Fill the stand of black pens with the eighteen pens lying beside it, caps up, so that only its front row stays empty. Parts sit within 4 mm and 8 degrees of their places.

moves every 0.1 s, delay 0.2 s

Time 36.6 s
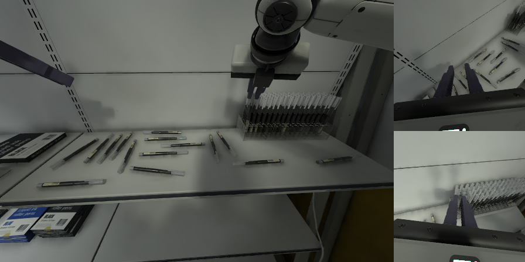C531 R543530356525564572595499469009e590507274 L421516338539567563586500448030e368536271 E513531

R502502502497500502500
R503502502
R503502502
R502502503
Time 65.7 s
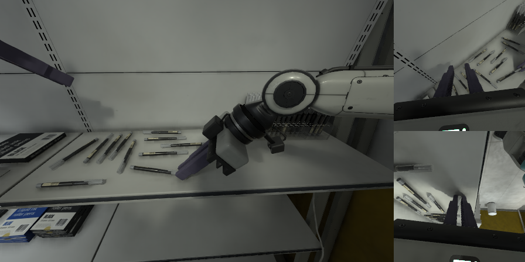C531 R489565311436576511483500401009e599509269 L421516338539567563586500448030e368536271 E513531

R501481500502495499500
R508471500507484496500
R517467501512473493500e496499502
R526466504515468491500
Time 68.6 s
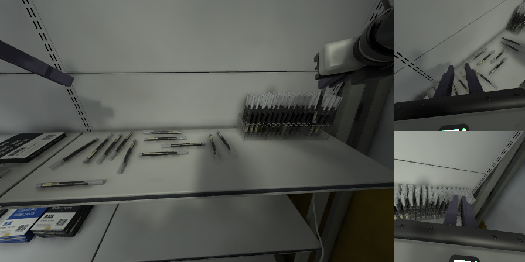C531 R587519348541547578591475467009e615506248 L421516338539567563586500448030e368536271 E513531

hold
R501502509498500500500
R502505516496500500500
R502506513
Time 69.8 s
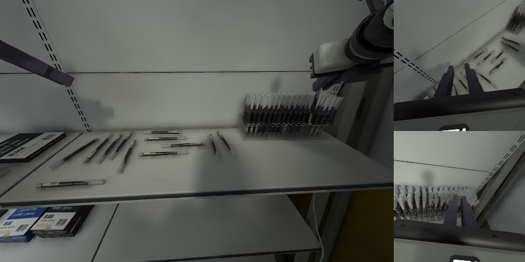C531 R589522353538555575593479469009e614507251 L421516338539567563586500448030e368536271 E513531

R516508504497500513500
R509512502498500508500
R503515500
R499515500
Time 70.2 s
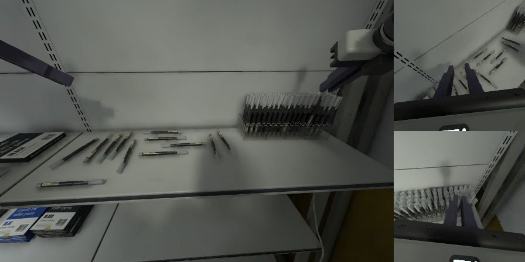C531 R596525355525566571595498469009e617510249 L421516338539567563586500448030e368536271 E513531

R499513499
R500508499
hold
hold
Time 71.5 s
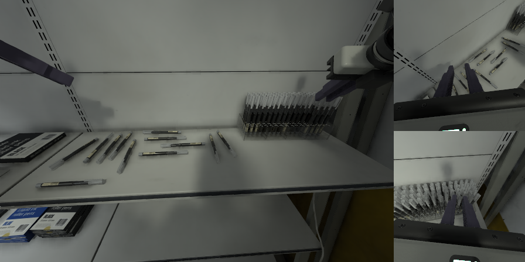C531 R596531355524566571595498469016e619513248 L421516338539567563586500448030e368536271 E513531

R492487485500501501500
R476487479498507509500
R459493477496513518508e486483509
R446503482494517523500e480483516
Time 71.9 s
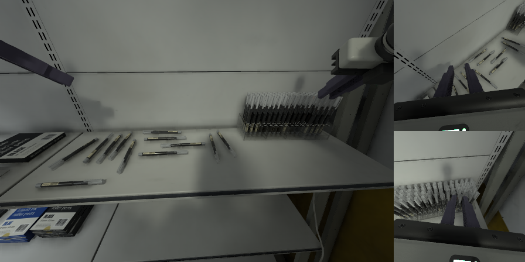C531 R593528350524567570594501467016e619512247 L421516338539567563586500448030e368536271 E513531

R440512487492517526500e478488522
R438518490491516527500e478494524
R437520491490514527500e480499523
R435521492488513527500e480503523
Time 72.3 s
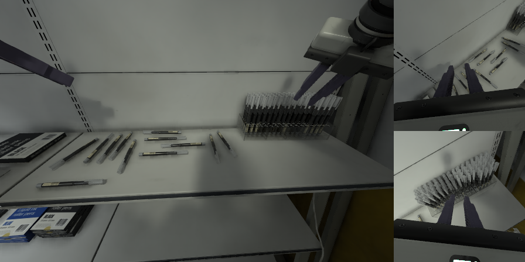C531 R570530343513580559578528444024e612506254 L421516338538567563586500448030e368537271 E513531

R434522492486511526500e481506523
R434522492485510525500e482509523
R435522491485509525500e483513523
R435522491483509524500e482516522
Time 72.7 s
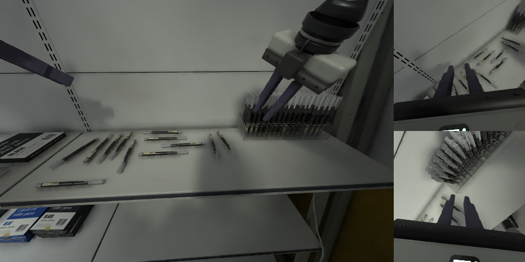C531 R541539339489590542552541425024e602506264 L421516338538567563586500448030e368536271 E513531

R435522491482509523500
R436522491480508522500
R439522491479508521500
R448520492479508519500
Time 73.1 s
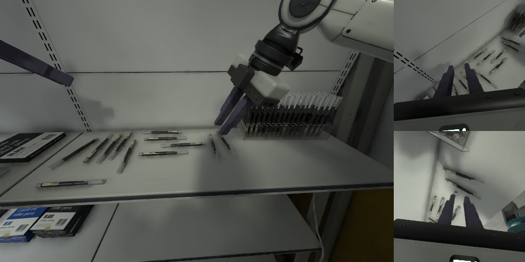C531 R512549335462590520526532409024e593512274 L421516338538567563586500448030e368536271 E513531

R460516493480508517500
R476511496484506513500e494518508
R489506498490504508500e499510503
Re501506501
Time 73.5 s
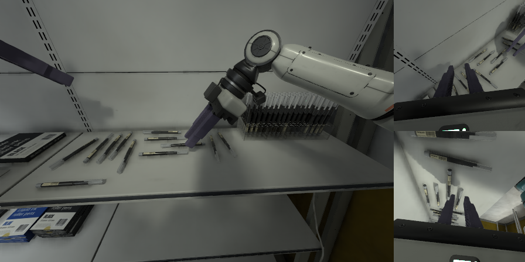C531 R491557331440580499509506401024e585524283 L421516338538567563586500448030e368536271 E513531

R500500499499500501500
hold
hold
R500508500
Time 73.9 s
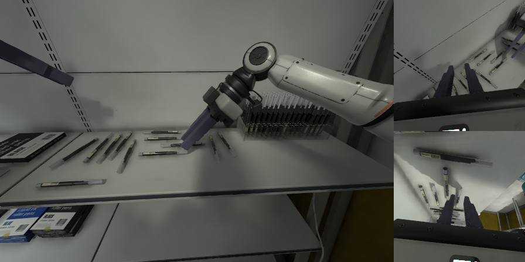C531 R490558331436577495507500400024e585527284 L421516338539567563586500448030e368536271 E513531

R500515501
R500516501
R500514500
R500511500
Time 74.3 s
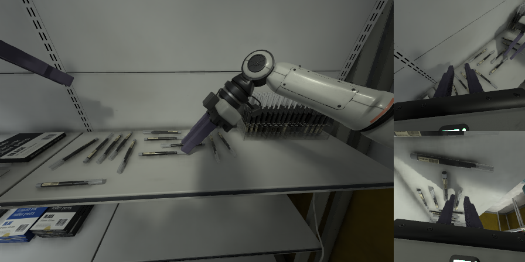C531 R490562331436577495507500400024e585529284 L421516338539567563586500448030e368536271 E513531

R500506500
R500503500
hold
hold
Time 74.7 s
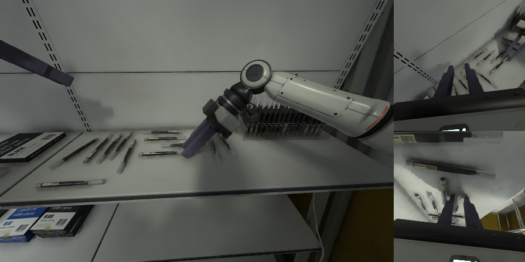C531 R490565331436577496507500400024e586531284 L421516338539567563586500448030e368536271 E513531

R500502500500500500476
hold
hold
hold
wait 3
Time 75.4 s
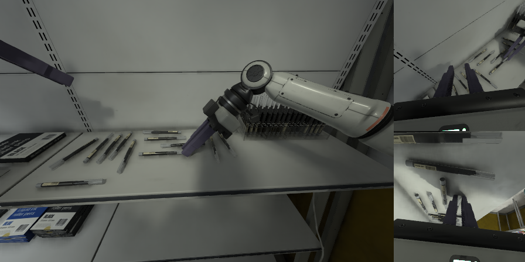C531 R490565331436576496507500400010e586532284 L421516338539567563586500448030e368536271 E513531

hold
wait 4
R501491500
R504480500502498498500
R516469499510490495500
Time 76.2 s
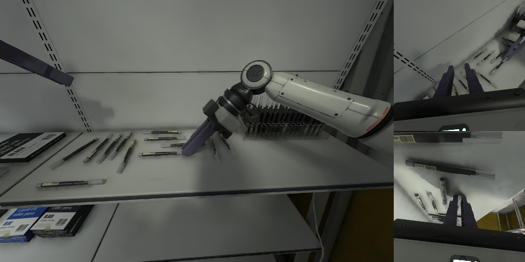C531 R490565331436577495507500400009e586532284 L421516338539567563586500448030e368536271 E513531

R528464499517482491500e500470493
R537464500521479487500
R541467501524478485500
R543469502526479485500
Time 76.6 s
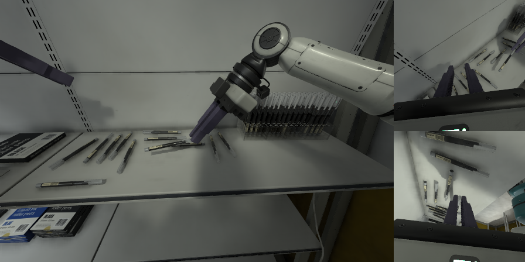C531 R499552331444583499526516405009e586523282 L421516338539567563586500448030e368536271 E513531

R544470502526480484500
R545471503527482483500
R545471504527484483500
R547472505527486482500e527486472
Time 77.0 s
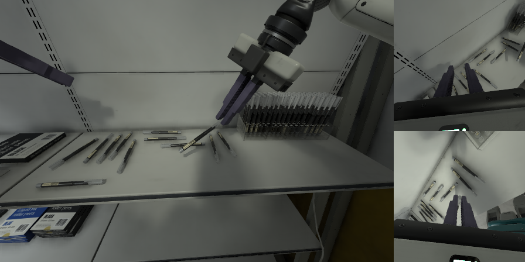C531 R518538332462591519559540430009e592513276 L421516338539567563586500448030e368536271 E513531

R549473506528488481500
R551474507527490479500
R553475507526493478500
R554478508524497476500
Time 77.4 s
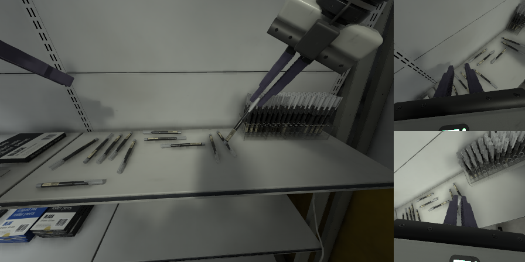C531 R539526334480583552583543463009e604507264 L421516338539567563586500448030e368536271 E513531

R556481508522500473500e520501473
R557487510517503469500e514499478
R555494512512507468500e507499488
R546503516506509471500e499498500
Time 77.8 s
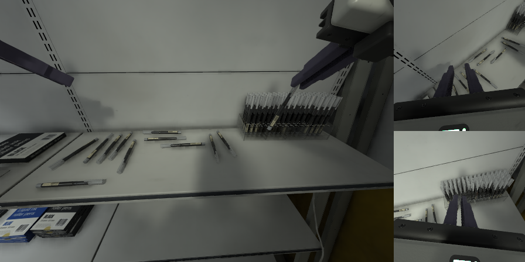C531 R563516338506563578596517478009e615508251 L421516338539567563586500448030e368536271 E513531

R536509519501508475500
R521510518499506483500
R508509514499503492500
R502505507
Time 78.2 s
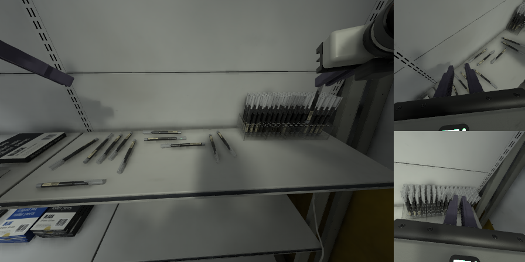C531 R582518345538548579593479468009e616508249 L421516338539567563586500448030e368536271 E513531

R500502502
hold
hold
R501502509498501501500
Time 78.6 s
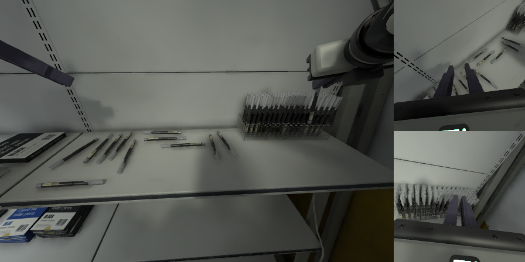C531 R583520347541547578591475467009e614508252 L421516338539567563586500448030e368536271 E513531

R502504517496501501500
R501506513497501501500
R500505504
R499503499
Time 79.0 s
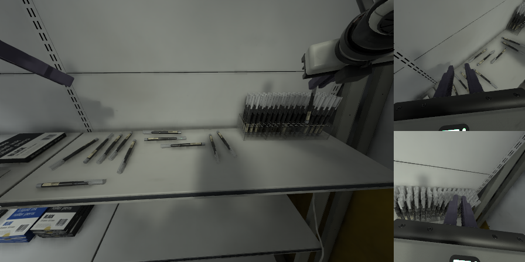C531 R583521352541550576591475467009e612508255 L421516338538567563586500448030e368536271 E513531

R498502499
R499501500499500503500
R503500501498500506500
R512500503496500511500
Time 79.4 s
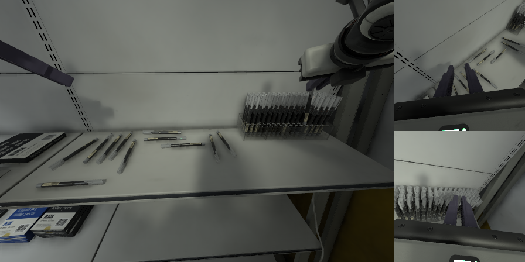C531 R583522352541550576591476467009e612508256 L421516338539567563586500448030e368536271 E513531

R518502505495499516500
R519505506496499516500
R516509504497500513500
R508512501498501508500e507506494
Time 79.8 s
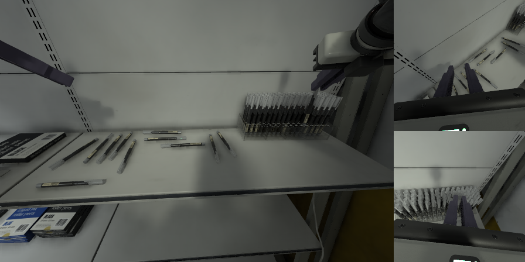C531 R589523354530562572594491468009e614510254 L421516338539567563586500448030e368536271 E513531

R502514500e505504495
R500515500
R500514500
R500508500
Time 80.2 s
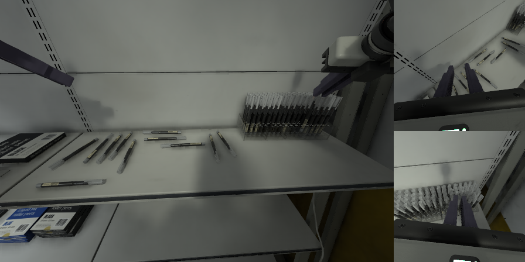C531 R592528354525566571595499468009e617513252 L421516338539567563586500448030e368536271 E513531

hold
hold
R499500500500500500510
R499500500500500500507
hold
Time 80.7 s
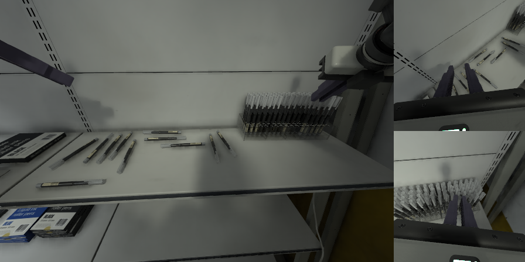C531 R592531354525566571595499468009e618515252 L421516338539567563586500448030e368536271 E513531

hold
hold
hold
hold
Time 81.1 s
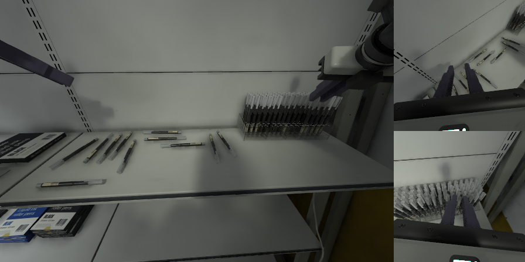C531 R592531354525566571595499468016e618515252 L421516338539567563586500448030e368536271 E513531

hold
R498493493
R492486484500499502500
R475484477498498511500
R459487473496497520508
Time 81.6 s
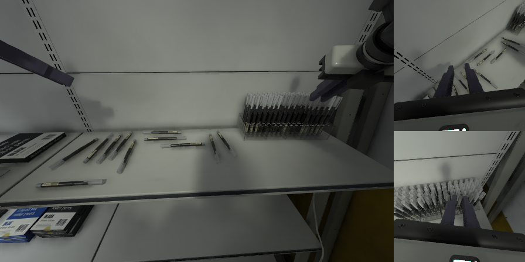C531 R591530353525566571595499467016e618515251 L421516338539567563586500448030e368536271 E513531

R445494475493496526500e497495501
R437502478490495528500
R433506480487496526500
R432509481486497524500
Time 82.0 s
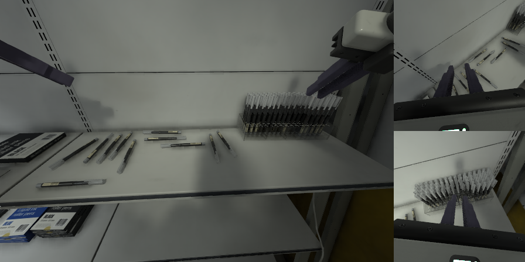C531 R575525343504574568593522471016e618513250 L421516338539567563586500448030e368536271 E513531

R431511481485498522500e486500519
R432512481484498519500e483499521
R432513481483500517500e479499524
R432515481482501515500e476500525
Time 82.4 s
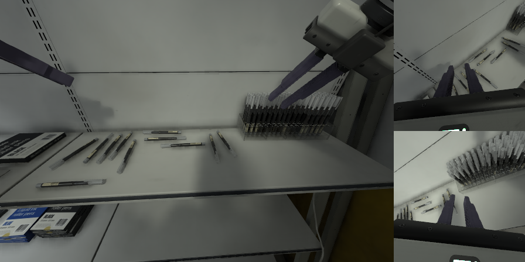C531 R546528334473581552581548467024e613513257 L421516338538567563586500448030e368536271 E513531

R433515480482502513500
R434515481482504511500
R435515481482505510500
R436516482481506509500e466501521
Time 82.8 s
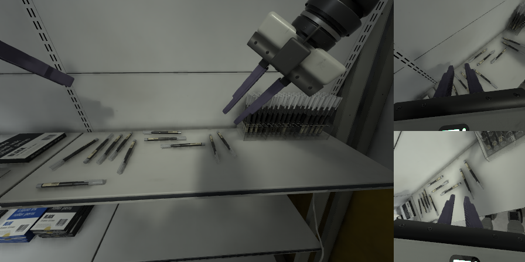C531 R516535325455584530569554452024e602512268 L421516338538567563586500448030e368537270 E513531

R436517482481508508500
R436517482481510507500
R437517483481512506500
R438518484481513505500
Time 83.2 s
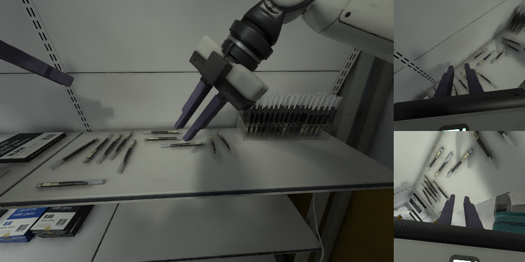C531 R487541317446583510556545431024e586512278 L421516338538567563586500448030e368536271 E513531

R439519484481515505500e461504510
R442520485481517504500
R451519487483518503500
R461518491485518503500
